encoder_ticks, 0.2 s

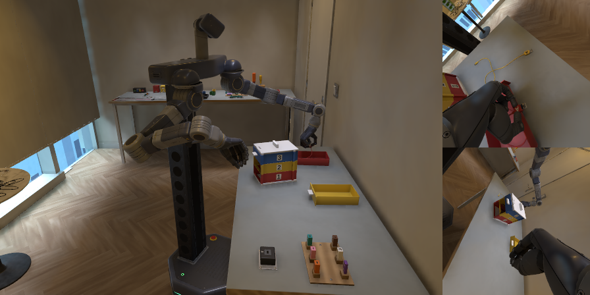R joints 101 61 -77 108 110 -86 -94, 359 -307 1093, 42 13 -90, -4 99 13, 0, tips 15 42 124, 21 51 126, 5 50 125, -12 51 122, -28 53 109. L joints 59 68 -90 53 77 -92 -164, 468 465 900, 34 13 -93, 87 34 36, 4, tips 17 -33 107, 19 -59 108, 7 -45 62, -10 -43 56, -22 -42 51. Torso joints 690. Base. Camera 815 -1244 1570, -46 81 -36, 88 48 -4
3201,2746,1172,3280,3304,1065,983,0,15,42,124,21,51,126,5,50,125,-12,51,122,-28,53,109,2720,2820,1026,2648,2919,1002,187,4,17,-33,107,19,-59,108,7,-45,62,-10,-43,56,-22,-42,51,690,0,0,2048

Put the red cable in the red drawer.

3202,2746,1172,3280,3304,1065,983,0,16,44,123,21,48,125,5,49,125,-12,51,122,-28,54,109,2677,2819,1018,2645,2894,1027,166,0,18,-39,103,19,-50,104,7,-45,62,-10,-43,55,-21,-41,51,690,0,0,2048
